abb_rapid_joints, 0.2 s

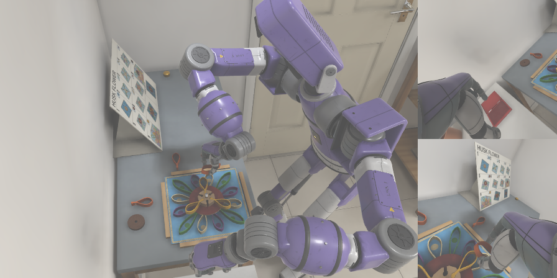R joints 135 13 -116 118 -91 101 10, 412 -79 108, 17 1 -98, 9 -100 1, 14, tips 15 26 124, 15 66 125, 7 44 63, -10 42 56. L joints 118 64 -77 94 90 -64 0, 578 283 221, 1 0 -100, -87 50 -1, 41, tips 15 -8 124, 15 -85 125, 6 -43 74, -10 -41 66. Torso joints 392. Base. Camera 742 635 1106, -29 -61 -74, -90 43 -1
T_ROB_R: MoveAbsJ [135.1,12.8,-116.5,118.3,-90.7,101.1,9.8], vmax, fine, tool0;
T_ROB_R: g_MoveTo 13.6;
T_ROB_R: Set_thumb [15.2,26.5,123.8];
T_ROB_R: Set_index [15.0,65.9,125.3];
T_ROB_R: Set_middle [6.6,44.3,63.5];
T_ROB_R: Set_ring [-9.9,42.4,56.4];
T_ROB_L: MoveAbsJ [118.0,64.3,-77.2,94.0,90.1,-64.4,-0.4], vmax, fine, tool0;
T_ROB_L: g_MoveTo 40.6;
T_ROB_L: Set_thumb [14.9,-8.5,124.2];
T_ROB_L: Set_index [14.8,-84.8,125.5];
T_ROB_L: Set_middle [6.1,-43.4,74.4];
T_ROB_L: Set_ring [-9.7,-40.6,65.6];
Set_torso [392.3];
Set_base [0.0,0.0,0.0];

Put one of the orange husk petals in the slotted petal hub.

T_ROB_R: MoveAbsJ [135.9,10.9,-116.8,120.5,-99.9,98.2,-0.1], vmax, fine, tool0;
T_ROB_R: g_MoveTo 0.0;
T_ROB_R: Set_thumb [16.0,34.7,122.0];
T_ROB_R: Set_index [16.0,58.1,123.4];
T_ROB_R: Set_middle [6.6,44.3,63.4];
T_ROB_L: g_MoveTo 40.5;
T_ROB_L: Set_thumb [14.9,-8.6,124.2];
T_ROB_L: Set_index [14.8,-84.6,125.5];
T_ROB_L: Set_middle [6.1,-43.4,74.5];
T_ROB_L: Set_ring [-9.6,-40.5,65.5];
